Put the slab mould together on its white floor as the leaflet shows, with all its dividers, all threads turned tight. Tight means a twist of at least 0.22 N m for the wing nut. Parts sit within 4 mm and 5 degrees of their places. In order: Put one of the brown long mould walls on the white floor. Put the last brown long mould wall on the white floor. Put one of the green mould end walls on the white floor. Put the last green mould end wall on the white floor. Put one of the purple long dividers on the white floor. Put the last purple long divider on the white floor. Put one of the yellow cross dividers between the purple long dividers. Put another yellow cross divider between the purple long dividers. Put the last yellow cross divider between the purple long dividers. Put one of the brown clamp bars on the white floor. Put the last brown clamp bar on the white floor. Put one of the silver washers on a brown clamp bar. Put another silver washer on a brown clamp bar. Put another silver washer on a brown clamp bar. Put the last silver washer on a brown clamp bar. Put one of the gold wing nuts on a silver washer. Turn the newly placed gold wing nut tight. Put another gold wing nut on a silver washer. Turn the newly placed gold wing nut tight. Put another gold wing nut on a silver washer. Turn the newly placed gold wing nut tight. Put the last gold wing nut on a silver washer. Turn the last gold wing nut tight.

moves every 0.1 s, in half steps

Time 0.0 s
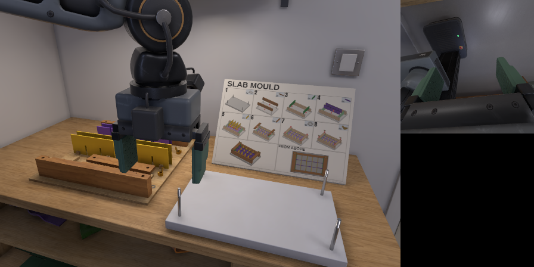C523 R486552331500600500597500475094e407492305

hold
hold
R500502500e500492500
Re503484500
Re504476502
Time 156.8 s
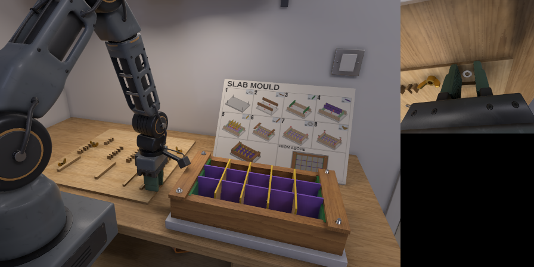C523 R467615415500600500475500403025e450488385

R500500500500500500475
hold
hold
hold
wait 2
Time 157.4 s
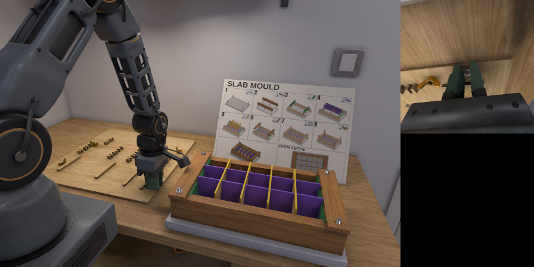C523 R467615415500600500475500403014e450488385

hold
hold
R500496500
R503474497
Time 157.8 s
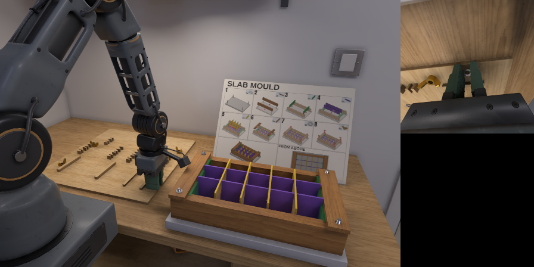C523 R467614414500600500475500403014e450488385

R506448492
R515428478
R527420462
R541426444
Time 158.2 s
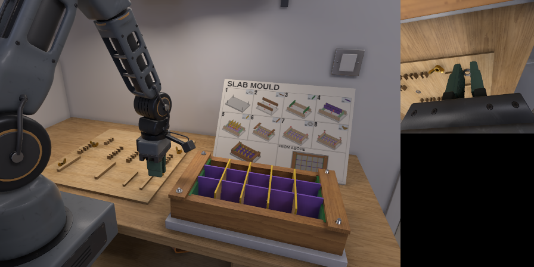C523 R471599409500600501475501403014e446479374

R552440429
R560452424499498501500
R569460424
R577466427
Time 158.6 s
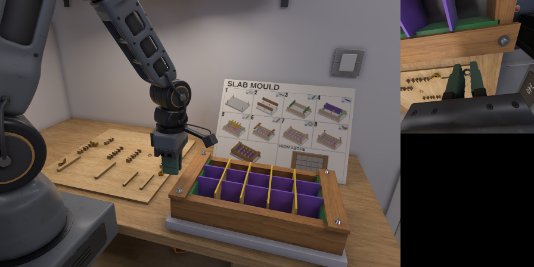C523 R484589393499600501476501403014e444474360

R583474433
R592482441499498499500
R597490447
R600494452
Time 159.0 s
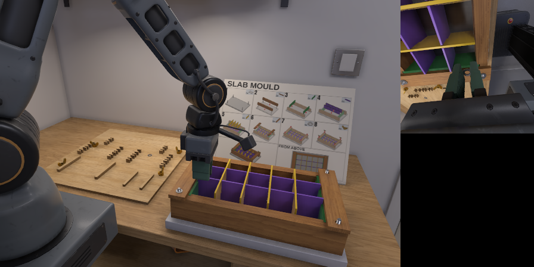C523 R503585381499600501476500403014e450475355

R603498455
R606498456499498499500
R606500456
R604498457
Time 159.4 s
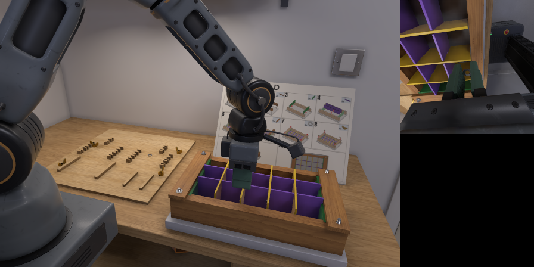C523 R525585372499600500477500403014e462480353

R603500458
R604498457500498500500
R603498455
R603498455
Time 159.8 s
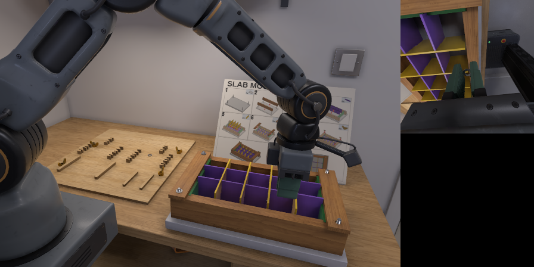C523 R544584364499600501478500402014e475489351

R601500457
R600502458500498497500
R594508461
R566524472
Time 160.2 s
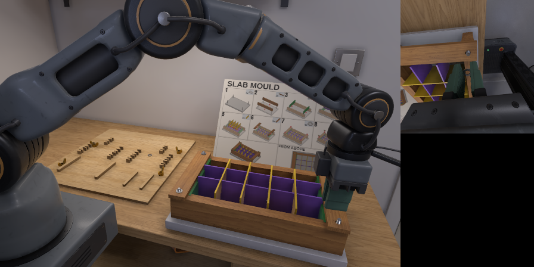C523 R565584356500600501479501402014e487502347

R538540485
R514532495
hold
hold
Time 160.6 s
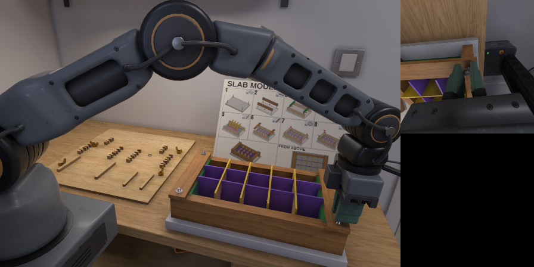C523 R570590353500600501479501402014e491509347

hold
R496506501
R493512501
R494518503
